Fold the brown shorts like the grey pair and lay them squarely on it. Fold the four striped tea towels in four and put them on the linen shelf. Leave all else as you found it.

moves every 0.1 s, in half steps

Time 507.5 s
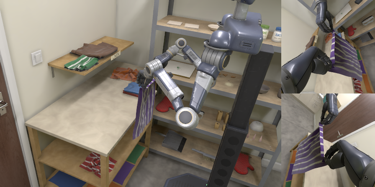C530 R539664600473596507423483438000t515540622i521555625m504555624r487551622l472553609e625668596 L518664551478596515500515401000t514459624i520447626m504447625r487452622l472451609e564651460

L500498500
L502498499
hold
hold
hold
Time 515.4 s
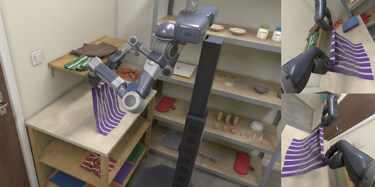C530 R467672613481598505424489436000t515540622i521555625m504555624r487551622l472553609e558666618 L446675564484598510504511401000t514459624i520447626m504447625r487452622l472451609e505649482

hold
hold
hold
hold
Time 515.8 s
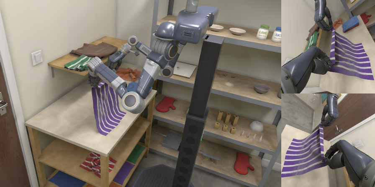C530 R467673613481598505424489436000t515540622i521555625m504555624r487551622l472553609e558666618 L446675564484598510504511401000t514459624i520447626m504447625r487452622l472451609e505649482

hold
hold
hold
hold
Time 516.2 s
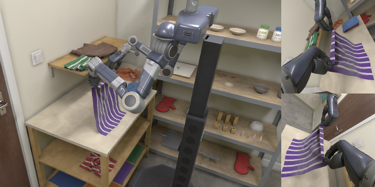C530 R467672613481598505424489436000t515540622i521555625m504555624r487551622l472553609e558666618 L446675564484598510504511401000t514459624i520447626m504447625r487452622l472451609e505649482

hold
R498508507501500502500 L498510507501500502500
R491522513502500506500 L491522513503500505500
R485534521504500509500 L484534519504500509500
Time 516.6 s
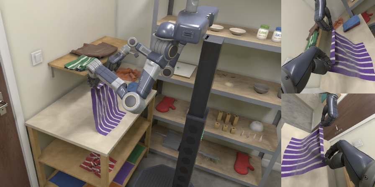C530 R465676615479597506424487436000t515540622i521555625m504555624r487551622l472553609e559666618 L444679566482598511504512401000t514459624i520447626m504447625r487452622l472451609e505650483

R479544524505500513500 L480542520505500513500e505512513
R475546523506500515500 L476546521505500513500e506512515
R474548519505500513500 L474548517505500513500e507514519
R473546515505500513500 L473548515506500515500
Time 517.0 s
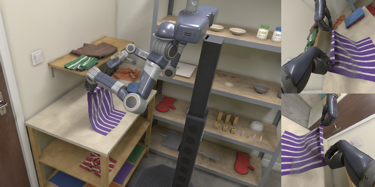C530 R458686619469595510426483435000t515540622i521555625m504555624r487551622l472553609e562667618 L438690571473595515503517401000t514459624i520447626m504447625r487452622l472451609e507653486

R471546514506500515500 L471546514506500515500
R471546514506500515500 L470544512506500515500
R471546514506500515500 L471546514506500515500
R471546514504500515500 L471546514505498513500
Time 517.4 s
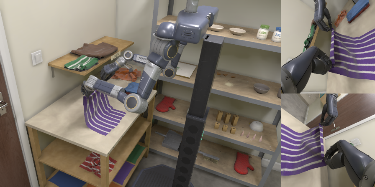C530 R451697623459590514428478434000t515540622i521555625m504555624r487551622l472553609e563667618 L430700574463591520501521402000t514459624i520447626m504447625r487452622l472451609e508656491

R469546514504500514500 L469546514504498514500
R469546514505500511500 L469546514504500514500
R469544514505500511500 L469546514505500511500
R471548514504500509500 L471548514504500509500
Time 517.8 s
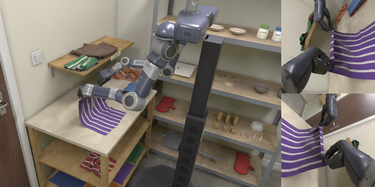C530 R443707626452586517430474433000t515540622i521555625m504555624r487551622l472553609e560666619 L422711577455587522499525403000t514459624i520447626m504447625r487452622l472451609e505657497

R473550513502500508500 L474550513502500508500
R476550512502500508500 L478550510502500508500
R486548508 L486548508501500504500
R512536497498500494500 L514534496497500495500
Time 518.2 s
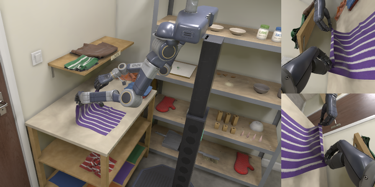C530 R438719628450584518431473433000t515540622i521555625m504555624r487551622l472553609e554664621 L418722579453585523498525403000t514459624i520447626m504447625r487452622l472451609e501658505

R540524485494500485500 L540516485495500487500e505498480
R555518479494500483500 L552508478494500483500e515500469
R556516477494500483500 L556510477494500483500e521504476
R554518478494500485500 L557514479494500485500
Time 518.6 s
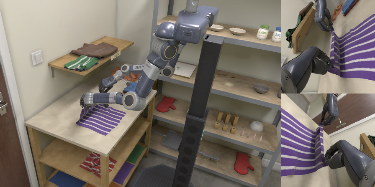C530 R450723623461591514428479434000t515540622i521555625m504555624r487551622l472553609e559666620 L429725574464591519501521402000t514459624i520447626m504447625r487452622l472451609e505658500

R553520480495500487500 L553514480495500487500
R551524481495500487500 L551518481495500487500
R549526481495500487500 L549522481495500487500
R547530482495500489500 L547526482495500487500
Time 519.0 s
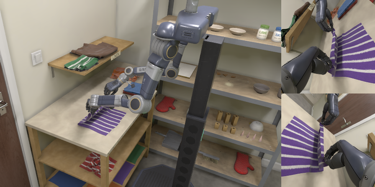C530 R461729619470595510426483435000t515540622i521555625m504555624r487551622l472553609e567668618 L440730570473595515503517401000t514459624i520447626m504447625r487452622l472451609e513661497

R545534484495500489500 L547528482495500489500e519504493
R545536484495500489500 L545530482496500491500e517504495
R543536483495500489500 L543532483495500489500e519506501
R543540483495500489500 L543536484495502489500
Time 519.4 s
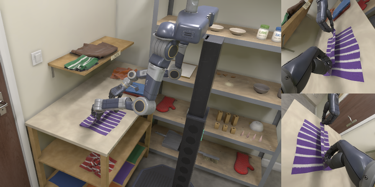C530 R470737615478597506424487436000t515540622i521555625m504555624r487551622l472553609e571668617 L450737566481597512504513401000t514459624i520447626m504447625r487452622l472451609e518662497

R540540485496500491500 L540538485496502491500
R532532489498500492500 L532532488496500493500
R523522492498500494500 L522522490497500495500
R511510495 L513512495
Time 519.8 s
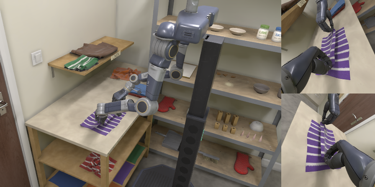C530 R476744612483598505424490436000t515540622i521555625m504555624r487551622l472553609e574668617 L456744563486599509504510401000t514459624i520447626m504447625r487452622l472451609e521663498

R504502499 L506504498499500498500
L502498501
hold
hold
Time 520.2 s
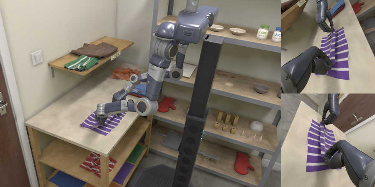C530 R476744612483598505424490436000t515540622i521555625m504555624r487551622l472553609e574669617 L456744563486599509505510401000t514459624i520447626m504447625r487452622l472451609e521663498

R508500498 L508500498
R514504496499500498500 L513504495499500498500
R519508493499500496500 L519508493499500496500
R521510492497500497500 L521510492497500497500
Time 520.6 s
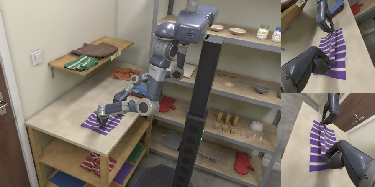C530 R479746611485599504424491436000t515540622i521555625m504555624r487551622l472553609e575669617 L459746562488599509505509401000t514459624i520447626m504447625r487452622l472451609e523664498

R521514492497500495500 L521512492497500497500
R521516492498500494500 L521514492498500494500
R519516493498500494500 L521516492498500494500
R519518493498500494500 L519518493497500495500
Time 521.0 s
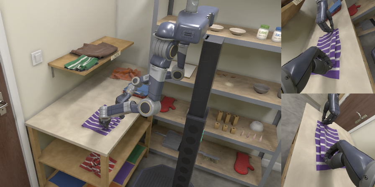C530 R483749609489599502423493436000t515540622i521555625m504555624r487551622l472553609e576669617 L463749560492599507505508400000t514459624i520447626m504447625r487452622l472451609e525664499

R514520496497500495500 L513520495497500495500
R506520498497500497500 L505520497497500495500
R499516502499500496500 L500518500
R497514503 L497512503499500498500
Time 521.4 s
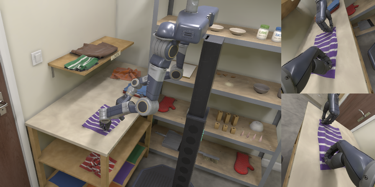C530 R484754609492600501423495436000t515540622i521555625m504555624r487551622l472553609e574668617 L464754560495600505505505400000t515459623i520447626m504447625r487452622l472451609e522664500

R499508502 L499506502
hold
L502498499
hold
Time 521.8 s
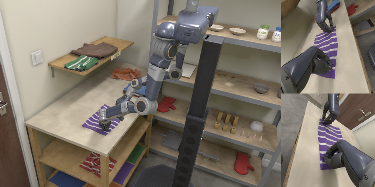C530 R484754609492600501423495436000t515540622i521555625m504555624r487551622l472553609e573668617 L463754560496600505505505400000t515459623i520447626m504447625r487452622l472451609e521664500

hold
Rt501500500i500500499m500504500r500505500l499505501 L501500498t501498499i500502499m500497500r499494501l499494501
R502500501t500489502i500510501m500512501r500514501l499511501 Lt501510500i501490500m500487500r500487501l498485501
R505498503t500482502i500517501m500514501r500519501l500520500 L503498495t501518501i500484501m500482501r500477500l499478501
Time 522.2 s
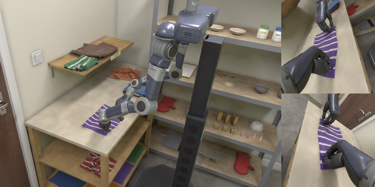C530 R484754610493600501423495436009t516536623i521559625m504562625r487560622l471560610e573668617 L463754559496600505505505400006t515463623i521443625m504441625r487444623l471442610e521664500

R507498504t499482502i500516501m500514501r501513499 L503498495t500519501i500481500m500484501r500483499l500483500
R507498504r500509499l501510499 L503498495i500488500r501491499l501491499
R507500504r500505499l501504499 L503498495t500505500i500495499m500496500r500494499l502494499
R505500505 L502498493
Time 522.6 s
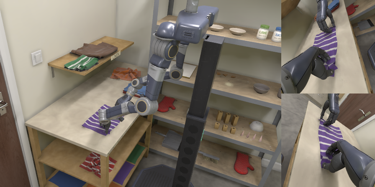C530 R485754611492600501423495436036t515521625i521572625m504573625r487572621l472574609e574668617 L463754558496600505505505400036t515479624i521428625m504428626r487429621l472427610e521664500

R505498503 L502498493
R505498503 L503498495
R507498504 L503498495
L503498495
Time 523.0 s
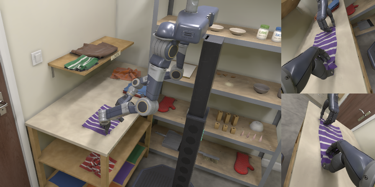C530 R486754611492600501423495436036t515521625i521572625m504573625r487573621l473574609e574669617 L463754557496600505505505400036t515479624i521428625m504427626r487427621l473425609e522664499

R505500503 L503498497
hold
hold
hold
R505498505 L500500492e496498493
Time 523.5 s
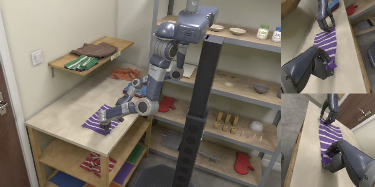C530 R486754612492600501423495436036t515521625i521572625m504573625r487573621l473574609e575669617 L464754557496600505505505400036t515479624i521428625m504427626r487427621l473425609e522664499

R509498512 L499500482e496496491
R513498519 L495500472e497496490
R517498525 L494500469e496496491
R516500529 L491500465
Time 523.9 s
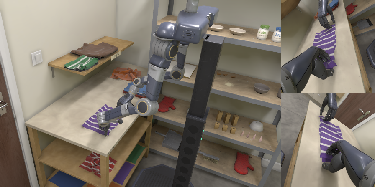C530 R489754615493600501423495436036t515521625i521572625m504573625r487573621l473574609e576669617 L462754551496600505505505400036t515479624i521428625m504427626r487427621l473425609e522663497

R514500529 L488498464
R514500529 L486498464
R514498529 L487498466
R511492528 L488492470
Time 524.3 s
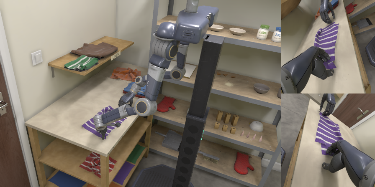C530 R491754622492600501423495436036t515521625i521572625m504573625r487573621l473574609e576669617 L459754543496600505505506400036t515479624i521428625m504427626r487427621l473425609e520662495

R507486525 L490484476
R501476520 L492474484
R494466518 L493466489
R493466512 L493464498
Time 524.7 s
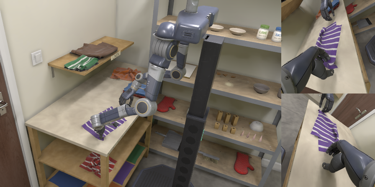C530 R491749627492600501423495436036t515521625i521572625m504573625r487573621l473574609e577669616 L457749539496600505505505400036t515479624i521428625m504427626r487427621l473425609e520661493

R489466507 L495464503e502494485
R487466505 L498464507
R487466505 L498466509
R487466505 L501466512
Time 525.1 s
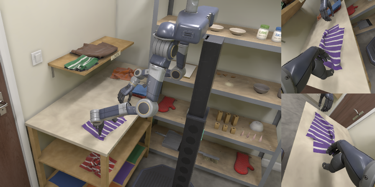C530 R488742628492600501423495436036t515521625i521572625m504573625r487573621l473574609e576669617 L455742541496600505505505400036t515479624i521428625m504427626r487427621l473425609e522661490

R489466505 L502466514
R491472504 L504472515
R493478504 L504480514
R497488503 L504488507
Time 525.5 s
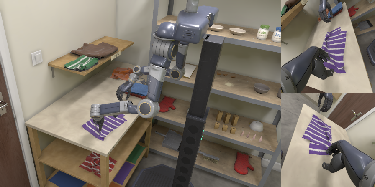C530 R486736629493600501423495436036t515521625i521572625m504573625r487573621l473574609e575669617 L455736543496600505505505400036t515479624i521428625m504427626r487427621l473425609e523661489

hold
hold
hold
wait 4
R503500472500498500500t500501500m500499500r500499500 L504500499500502500500t500498500m500501500r500505500l500504500
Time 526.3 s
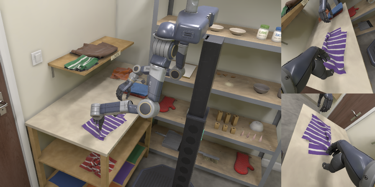C530 R486735629493600501423495436036t515521625i521572625m504573625r487573621l473574609e575669617 L455735544496600505505505400036t515479624i521428625m504427626r487427621l473425609e523661489

R504500443499494498500 L508500498500506500500t500494499i500503499m500502499
R507502416499490498500 L510500497498510499500t500497500i500503500m500504500r500502500l500502500
R507504399499488498500 L510502497498514499500t500498500i500501500m500501500r500501500l500502500
R507506399499486496500 L510506497498514499500t500495499i500502500m500502500l500501500
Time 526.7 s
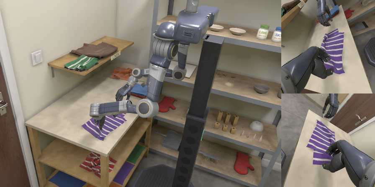C530 R486736612494600500428496431035t515522625i521572625m504572625r487572621l473574609e579669616 L457736543497600504498504400030t515475624i521430625m504430625r487431621l473429610e521660489

R506508412499484496500 L510510497497514497500t500501500i500499500
R505510426499484498500 L508514498497514497500t500497500i500502500m500502500
R504512437499486498500 L506514498499514498500t500502501
R504514451499486496500 L506516498499516498500t500498500i500501500
